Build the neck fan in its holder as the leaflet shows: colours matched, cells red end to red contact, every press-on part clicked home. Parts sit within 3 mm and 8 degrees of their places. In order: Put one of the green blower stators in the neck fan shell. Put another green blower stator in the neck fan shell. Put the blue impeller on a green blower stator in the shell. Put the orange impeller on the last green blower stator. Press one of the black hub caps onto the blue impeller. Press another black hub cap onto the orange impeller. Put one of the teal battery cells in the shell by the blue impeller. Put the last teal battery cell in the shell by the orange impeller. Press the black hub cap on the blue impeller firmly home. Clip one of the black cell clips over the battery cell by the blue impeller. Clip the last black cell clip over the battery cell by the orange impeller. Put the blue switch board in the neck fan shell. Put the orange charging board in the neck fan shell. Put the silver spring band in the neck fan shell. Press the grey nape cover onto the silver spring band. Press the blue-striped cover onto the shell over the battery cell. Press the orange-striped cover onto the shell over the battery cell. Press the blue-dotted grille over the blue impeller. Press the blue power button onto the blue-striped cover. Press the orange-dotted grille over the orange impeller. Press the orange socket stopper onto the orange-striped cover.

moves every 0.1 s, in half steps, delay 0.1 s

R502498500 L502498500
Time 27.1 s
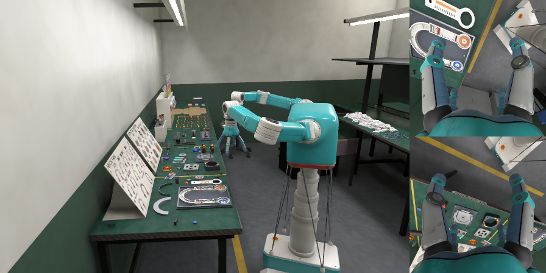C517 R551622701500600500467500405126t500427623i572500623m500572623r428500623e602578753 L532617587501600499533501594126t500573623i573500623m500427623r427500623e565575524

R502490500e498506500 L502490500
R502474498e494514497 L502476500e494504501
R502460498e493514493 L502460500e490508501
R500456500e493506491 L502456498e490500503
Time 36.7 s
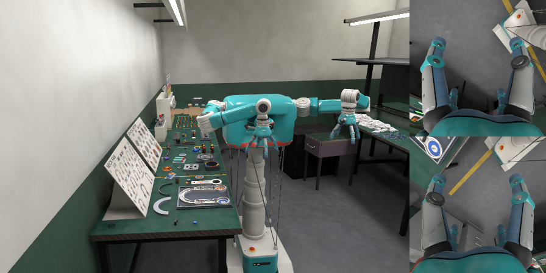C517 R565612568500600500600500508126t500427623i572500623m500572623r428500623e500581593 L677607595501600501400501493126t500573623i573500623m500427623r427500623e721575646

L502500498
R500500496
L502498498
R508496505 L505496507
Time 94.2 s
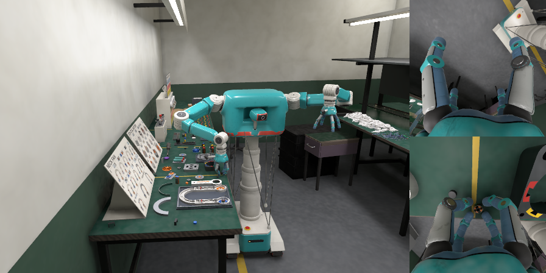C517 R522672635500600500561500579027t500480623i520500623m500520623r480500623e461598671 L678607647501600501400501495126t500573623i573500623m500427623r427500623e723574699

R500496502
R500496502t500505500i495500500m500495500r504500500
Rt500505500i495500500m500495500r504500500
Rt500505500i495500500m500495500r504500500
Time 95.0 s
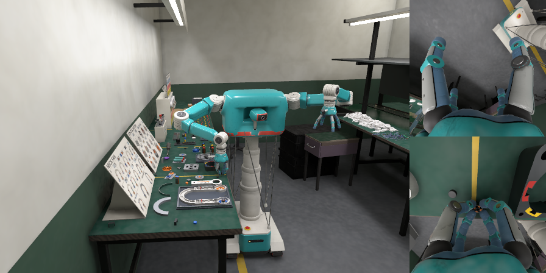C517 R522672635500600500562500579014t500486623i514500624m500514624r486500624e461598671 L678607647501600501400501495126t500573623i573500623m500427623r427500623e723574699

Rt500518490i475500484m500475484r522500485
Ri476500486m500476485
Rt500516491i478500486r521500487
hold
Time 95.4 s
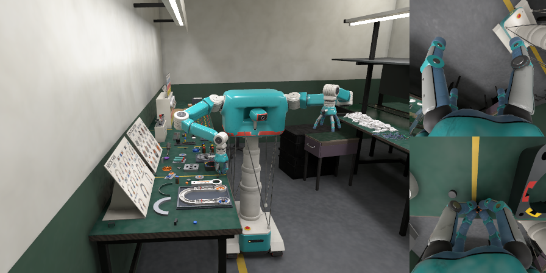C517 R522672635500600500562500579011t500488623i512500623m500513623r488500622e461598671 L678607647501600501400501495126t500573623i573500623m500427623r427500623e723574699

R500496500
R500490500
R500476502
R500444502
R500416498
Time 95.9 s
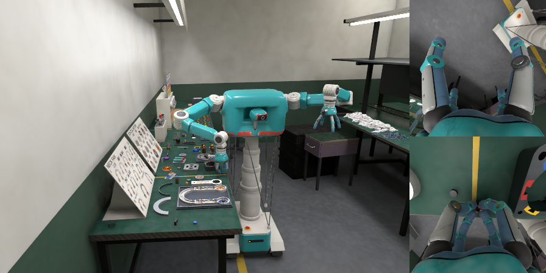C517 R522669635500600500561500579011t500488623i512500623m500513623r488500622e460595671 L678607647501600501400501495126t500573623i573500623m500427623r427500623e723574699

R496408482500494500500
R494420459500488500500
R491450431500480500500
R489478409500474500500e535486467
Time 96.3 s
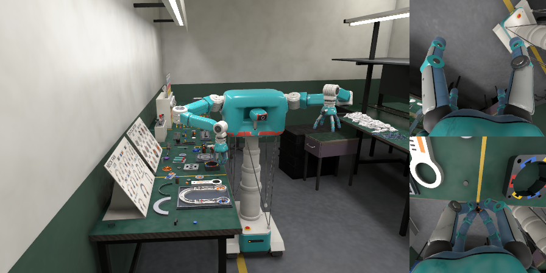C517 R520651626500600500555500584011t500488623i512500623m500513623r488500622e461587669 L678607647501600501400501495126t500573623i573500623m500427623r427500623e723574699

R486494398500470500500e544496464
R485496400500472500500t500516490i476500485m500476484r522500486
R490498421500476500500t500518488i474500482m500473481r524500483
R491498443498482500500t500520487i471500479m500470479r527500481
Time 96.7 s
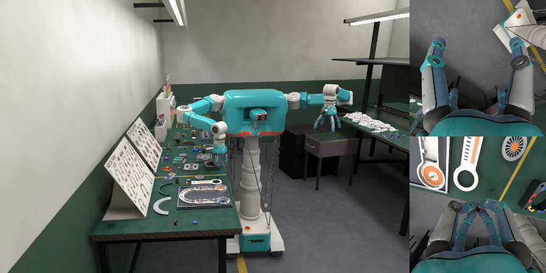C517 R518650606500600501537498593010t500488623i512500623m500512623r488500622e471587661 L678607647501600501400501495126t500573623i573500623m500427623r427500623e723574699

R495498465498490500500t500521486i470500478m500469477r528500479
R498498484498496500500r528500480
hold
R500496500
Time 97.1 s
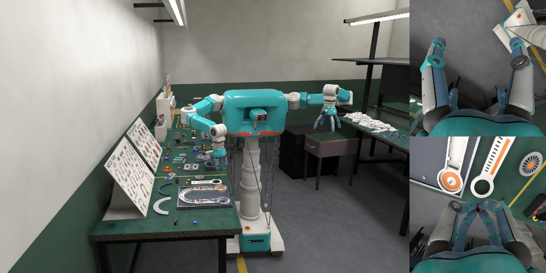C517 R517650601500600501532499595010t500489623i512500623m500512623r488500622e474588659 L678607647501600501400501495126t500573623i573500623m500427623r427500623e723574699

hold
hold
B501500500
B510500500
B524500500
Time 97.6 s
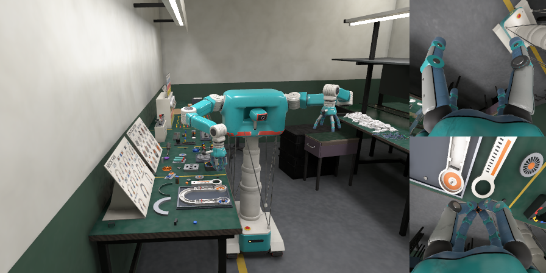C517 R517650600500600500532500595010t500489623i512500623m500512623r488500622e474588657 L678607646501600500400501495126t500573623i573500623m500427623r427500623e723574697

B536500500
B539500500
B533500500
B519500500
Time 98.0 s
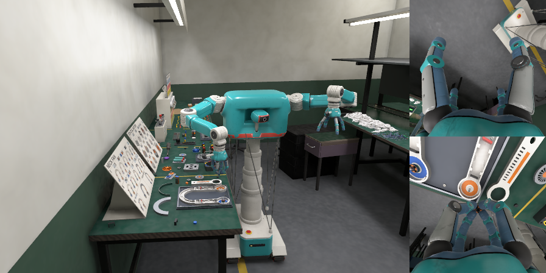C517 R518651584500600501532499595010t500489623i512500623m500512623r488500622e475588643 L679607631501600501400501495126t500573623i573500623m500427623r427500623e724574682

hold
hold
hold
hold
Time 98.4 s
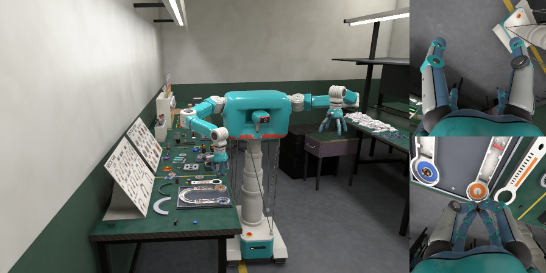C517 R518650583500600500532500595010t500489623i512500623m500512623r488500622e475588641 L679607629501600501400501495126t500573623i573500623m500427623r427500623e724574680

hold
hold
hold
hold
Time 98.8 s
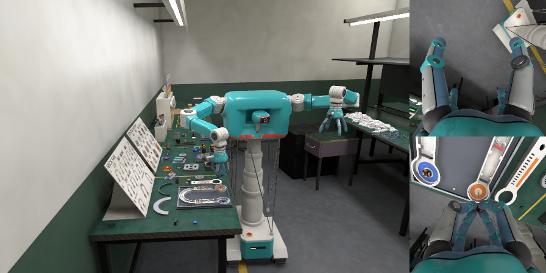C517 R518650582500600500532499595010t500489623i512500623m500512623r488500622e475588641 L679607629501600501400501495126t500573623i573500623m500427623r427500623e724574680

R500508502
R501522506
R501538506
R504546504500500502500
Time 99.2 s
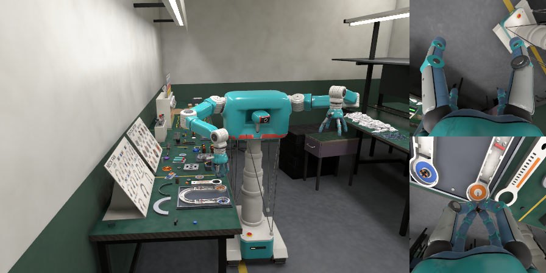C517 R518654583500600500532499595010t500489623i512500623m500512623r488500622e475590641 L679607629501600501400501495126t500573623i573500623m500427623r427500623e724574681

R502540504
R500528502498500500500
R500516502
R502508502
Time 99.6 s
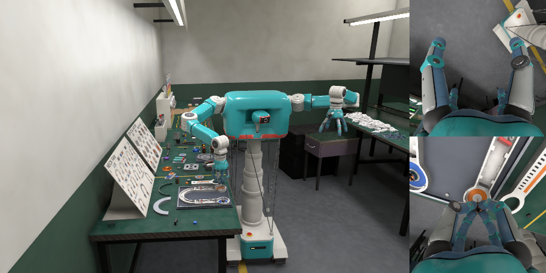C517 R518662583500600500532500595010t500489623i512500623m500512623r488500622e476594641 L679607629501600501400501495126t500573623i573500623m500427623r427500623e724574681

R500504502
hold
R500498502
hold
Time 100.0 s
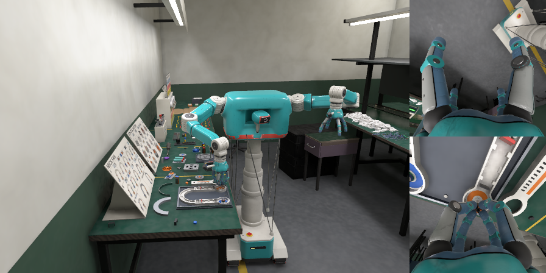C517 R518663583500600500532500595010t500489623i512500623m500512623r488500622e476594641 L679607629501600501400501495126t500573623i573500623m500427623r427500623e724574681

hold
R500498500
R500500500
R500504500
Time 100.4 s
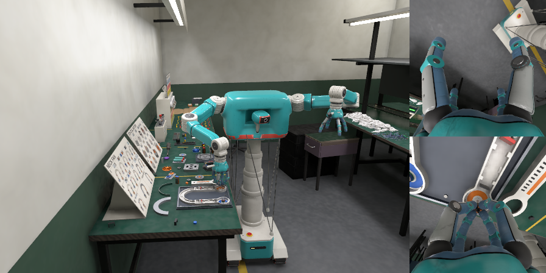C517 R518664583500600500532500595010t500489623i512500623m500512623r488500622e476594641 L679607629501600501400501495126t500573623i573500623m500427623r427500623e724574681

R500510502
R500512502
R498512502
R498512500
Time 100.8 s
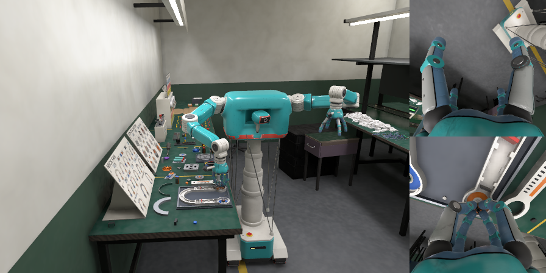C517 R518666583500600500532500595010t500489623i512500623m500512623r488500622e477596641 L679607629501600501400501495126t500573623i573500623m500427623r427500623e724574681

R500510500
R502506502
R500504502
R500504502
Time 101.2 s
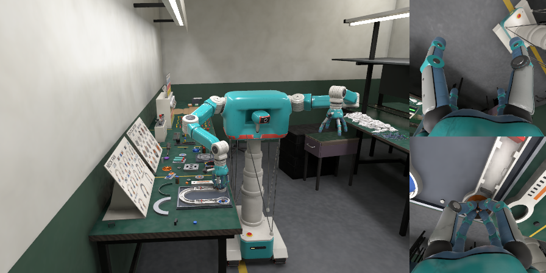C517 R518669583500600500532500595010t500489623i512500623m500512623r488500622e477597641 L679607629501600501400501495126t500573623i573500623m500427623r427500623e724574681

R500504502
hold
hold
R500510502
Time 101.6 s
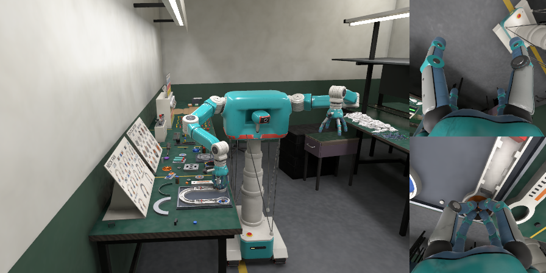C517 R518669583500600500532500595010t500489623i512500623m500512623r488500622e477597641 L679607629501600501400501495126t500573623i573500623m500427623r427500623e724574681

R500516502
R500520502
R500524502t500520487m501470478
R500526502t500521486
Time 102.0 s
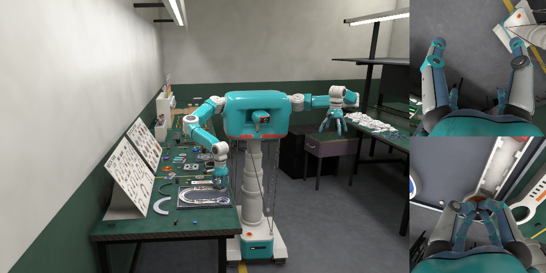C517 R518669583500600499532501595010t500489622i512500623m500512623r488500622e478598641 L679607629501600501400501495126t500573623i573500623m500427623r427500623e724574681

R500528502
hold
hold
hold
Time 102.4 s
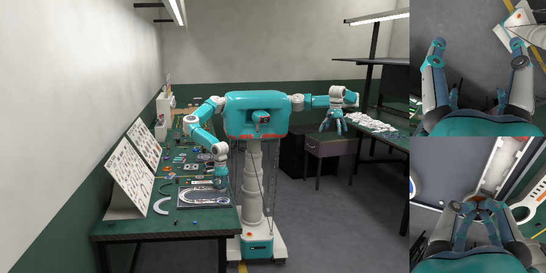C517 R518670583500600500532500595010t500489622i512500623m500512623r488500622e478598641 L679607630501600501400501495126t500573623i573500623m500427623r427500623e724574681

hold
R500520502
R500512502
R500508502
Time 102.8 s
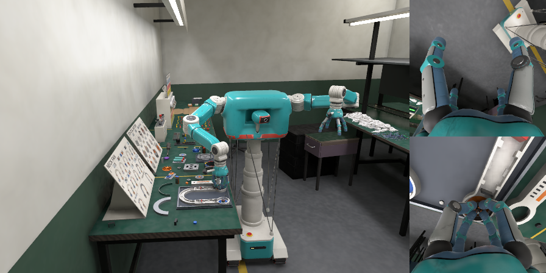C517 R518669583500600500532500595010t500489622i512500623m500512623r488500622e478598641 L679607629501600501400501495126t500573623i573500623m500427623r427500623e724574681

R500502502
hold
hold
hold
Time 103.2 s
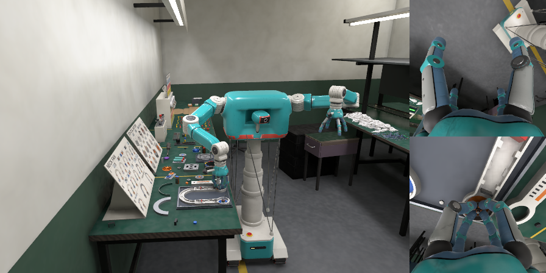C517 R518669583500600500532500595010t500489622i512500623m500512623r488500622e478597641 L679607629501600501400501495126t500573623i573500623m500427623r427500623e724574681

R500500502t500511494i483500491m500483491r515500492
Rt500501500i499500500m500499500r501500500
R500500502t500499500i501500500m500501500r499500500
R500500502t500498500i502500500m500502500r498500500
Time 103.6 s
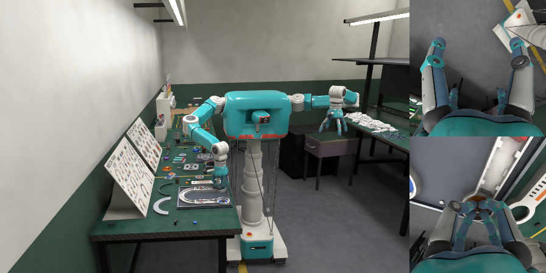C517 R518669583500600500532500595013t500487623i513500623m500513623r487500623e478597641 L679607629501600501400501495126t500573623i573500623m500427623r427500623e724574681

Rt500497499i503500499m500503499r497500499
R500500502
R500498502m500503500r497500500
R500492502m500504501
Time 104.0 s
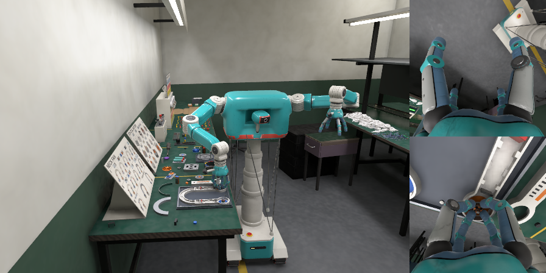C517 R518669583500600500532500595017t500484622i516500623m500515622r486500621e477597641 L679607629501600501400501495126t500573623i573500623m500427623r427500623e724574681

R500484502r497500501
R500474502
R500466502t500499500i501500500m500501500
R500462502t500499501r500500501
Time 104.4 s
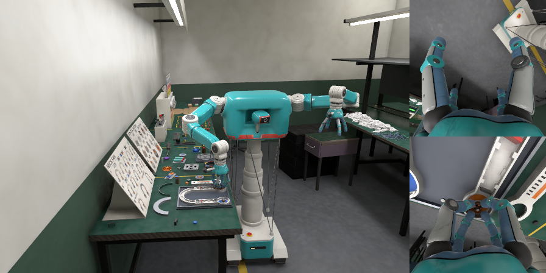C517 R518666583500600500532500595020t500484622i516500623m500518623r483500622e476595641 L679607629501600501400501495126t500573623i573500623m500427623r427500623e724574681

R500468502500500502500t500498501r500500501
R500476502r500500501
R500484500
R500488500
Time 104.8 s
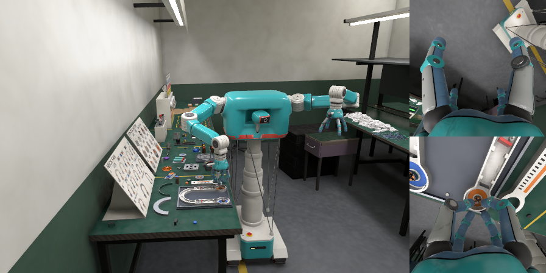C517 R518660583499600500532500595022t500482623i517500623m500518623r483500623e476592641 L679607629501600501400501495126t500573623i573500623m500427623r427500623e724574681

R500492502
hold
hold
hold
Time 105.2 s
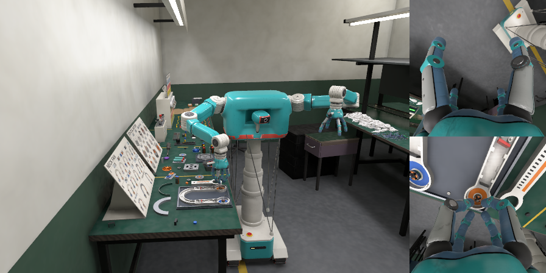C517 R518659583499600500532500595022t500482623i517500623m500518623r483500623e476592641 L679607629501600501400501495126t500573623i573500623m500427623r427500623e724574681

hold
R500476502t500492500i509500501m500508501r491500500
R498452504t500483500i517500501m500517501r483500500
R491430513t500482500i518500500m500518500r482500500
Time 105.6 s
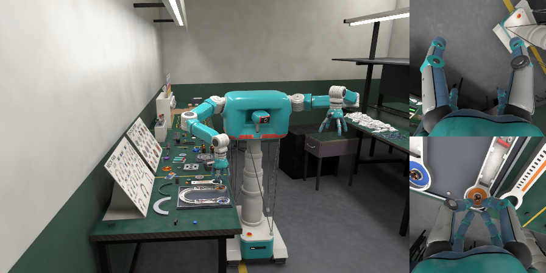C517 R518655583499600500532500595036t500475623i524500623m500524624r476500623e475590641 L679607629501600501400501495126t500573623i573500623m500427623r427500623e724574681

R479424528500502500500t500488500
R459448550500506500500
R443478569500508500500
R436496578502508498500
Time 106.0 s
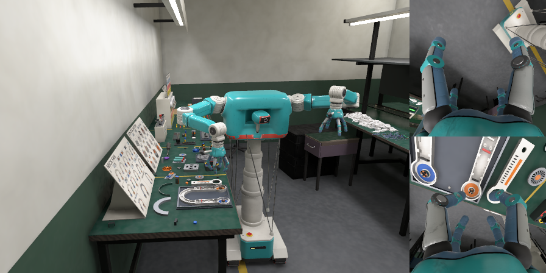C517 R510644593499600499536501593060t500463623i536500623m500537623r464500623e464583649 L679607629501600501400501495126t500573623i573500623m500427623r427500623e724574681

R436498578502508498500i501500500
R436498578500508500500
R434498580500508500500
R434498578502508500500
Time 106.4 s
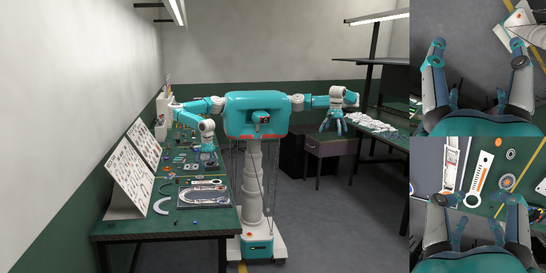C517 R498644607500600499541501591061t500463623i537500623m500537623r463500623e450579665 L679607629501600501400501495126t500573623i573500623m500427623r427500623e724574680

R438498576502508500500
R450498562500506500500
R464498545500504498500
R479498526502504498500
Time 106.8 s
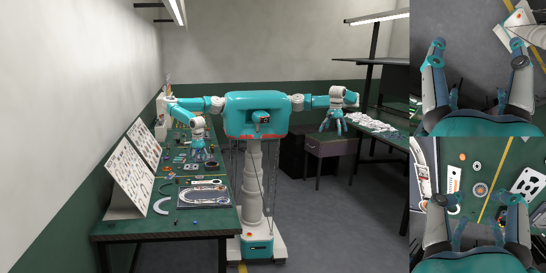C517 R485644622500600499545500589061t500463623i537500623m500537623r463500623e442573680 L679607629501600501400501495126t500573623i573500623m500427623r427500623e724574680

R489498515
hold
hold
hold
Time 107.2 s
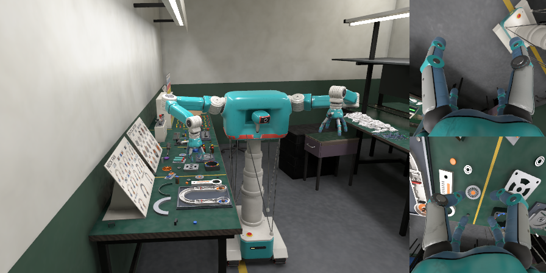C517 R484644624500600500546500589061t500463623i537500623m500537623r463500623e442572682 L679607629501600501400501495126t500573623i573500623m500427623r427500623e724574681

hold
hold
R500496500
hold
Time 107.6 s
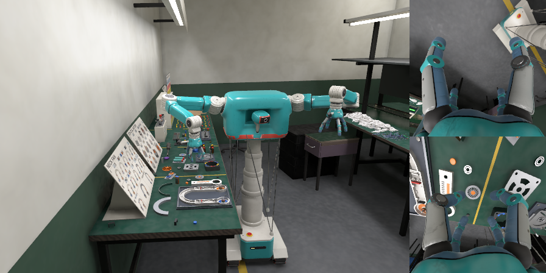C517 R484644624500600500546500589061t500463623i537500623m500537623r463500623e442572681 L679607629501600501400501495126t500573623i573500623m500427623r427500623e724574681

R500498500
hold
hold
hold
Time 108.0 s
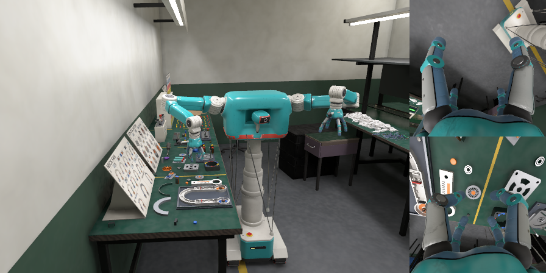C517 R484644624500600500546500589061t500463623i537500623m500537623r463500623e442572681 L679607629501600501400501495126t500573623i573500623m500427623r427500623e724574681

B496500500
B488500500
B478500500
B470500500
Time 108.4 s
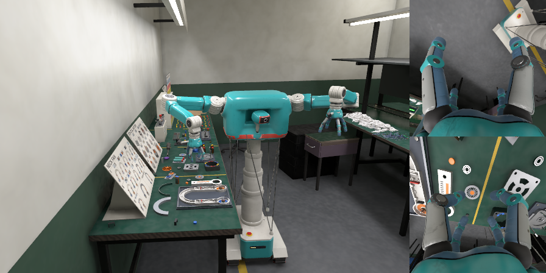C517 R483644627500600501546499589061t500463623i537500623m500537623r463500623e442572687 L679607632501600501400501495126t500573623i573500623m500427623r427500623e724574686

B462500500
B454500501
B446500501
B440500501
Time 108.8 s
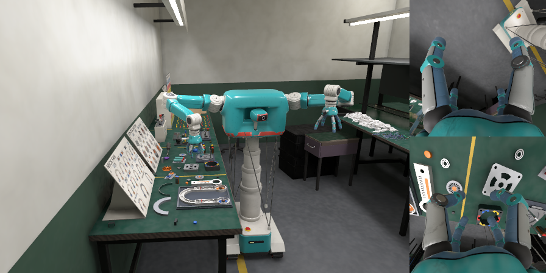C517 R482644648500600501546499589061t500463623i537500623m500537623r463500623e441572706 L678607653501600501400501495126t500573623i573500623m500427623r427500623e723574705

B437500501
B433500501
B430500502
B429500502
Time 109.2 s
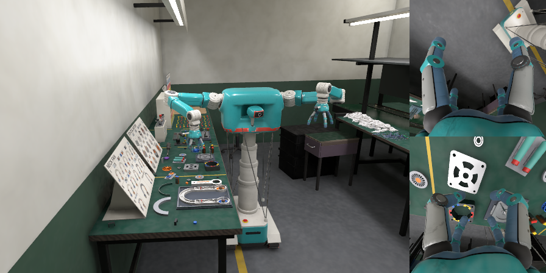C517 R481644673500600500546499589061t500463623i537500623m500537623r463500623e439572734 L676607678501600501400501495126t500573623i573500623m500427623r427500623e722574734

B429500502
B432500501
B434500502
B438500502
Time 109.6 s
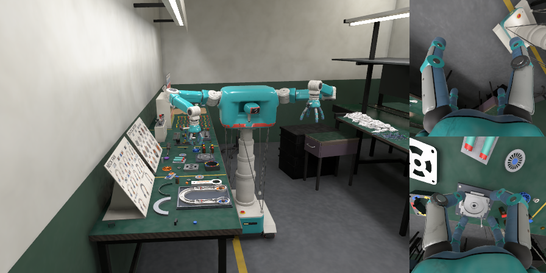C517 R480644706500600500546500589061t500463623i537500623m500537623r463500623e438572763 L675607712501600501400501495126t500573623i573500623m500427623r427500623e720574764

B443500501
B449500501
B457500501
B465500501
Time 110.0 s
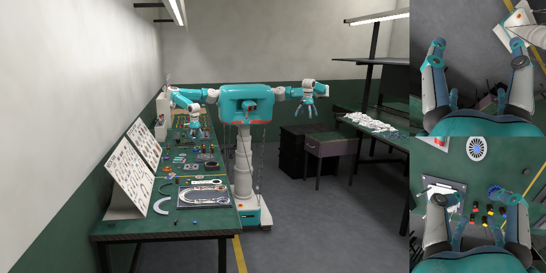C517 R479644726500600500546500589061t500463623i537500623m500537623r463500623e437572785 L674607732501600501400501495126t500573623i573500623m500427623r427500623e719574786

B473500501
B482500501
hold
hold
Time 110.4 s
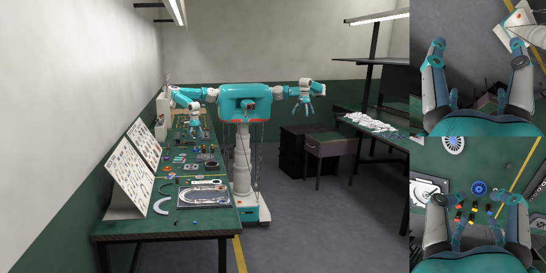C517 R478644736500600500546500589061t500463623i537500623m500537623r463500623e436572793 L674607743501600501400501495126t500573623i573500623m500427623r427500623e719574794

hold
hold
hold
hold
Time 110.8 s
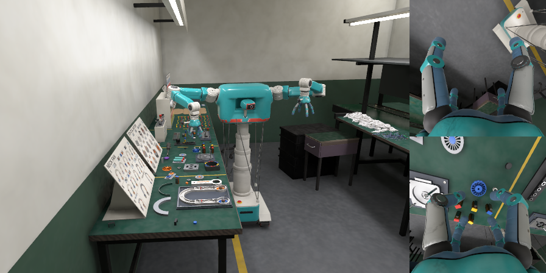C517 R479644736500600500546500589061t500463623i537500623m500537623r463500623e436572793 L674607743501600501400501494126t500573623i573500623m500427623r427500623e719574794

hold
R498512504
R497528508
R497548508
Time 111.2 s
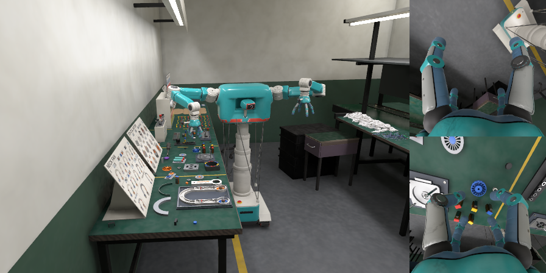C517 R478647736500600500546500589061t500463623i537500623m500537623r463500623e436573792 L674607742501600501400501494126t500573623i573500623m500427623r427500623e719574794

R497560506
R497554506
R498540504
R500524502
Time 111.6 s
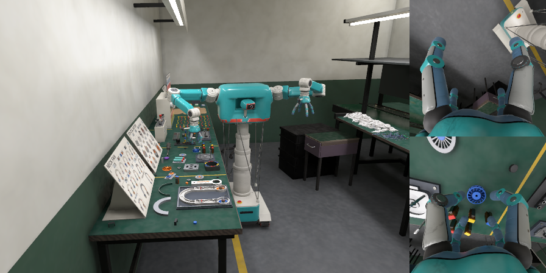C517 R478659737500600501545499589061t500463623i537500623m500537623r463500623e436578791 L674607742501600501400501494126t500573623i573500623m500427623r427500623e719574794

R502512500
R500504500
R500502502
hold
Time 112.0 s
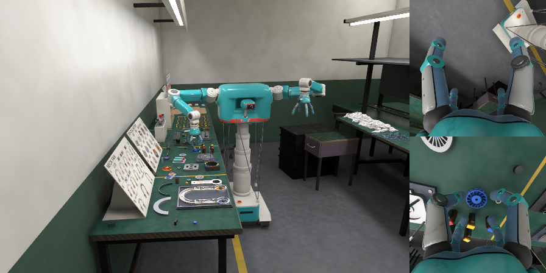C517 R478661737500600500545500589061t500463623i537500623m500537623r463500623e437579790 L674607742501600501400501494126t500573623i573500623m500427623r427500623e719574794

hold
hold
hold
hold
